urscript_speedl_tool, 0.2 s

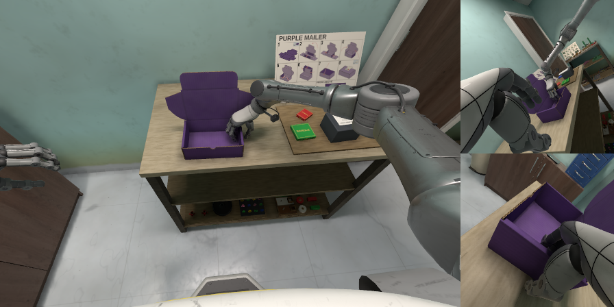R 44 634 573, 0 100 0, -100 0 -9, 32, tips 15 27 134, 25 74 136, 6 75 135, -11 75 131. L -457 428 259, 49 82 30, -70 58 -43, 54, tips 13 -16 134, 25 -86 135, 7 -86 135, -12 -86 131. Base. Head -5 52. Camera 1478, 0 79 61, 100 0 0

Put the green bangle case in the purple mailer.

speedl(in_tool([-0.001, 0.002, -0.109, 0.00, 0.00, 0.00]), a=5) # right
rq_move(176) # right
set_thumb([0.000, 0.000, 0.000]) # right
set_index([0.000, 0.000, 0.000]) # right
set_middle([0.000, 0.000, 0.000]) # right
set_ring([0.000, 0.000, 0.000]) # right
speedl(in_tool([0.000, 0.000, 0.000, 0.00, 0.00, 0.00]), a=5) # left
rq_move(124) # left
set_thumb([0.000, 0.000, 0.000]) # left
set_index([0.000, 0.000, 0.000]) # left
set_middle([0.000, 0.000, 0.000]) # left
set_ring([0.000, 0.000, 0.000]) # left
set_base([0.000, 0.000, 0.00])
set_head([0.00, 0.00])
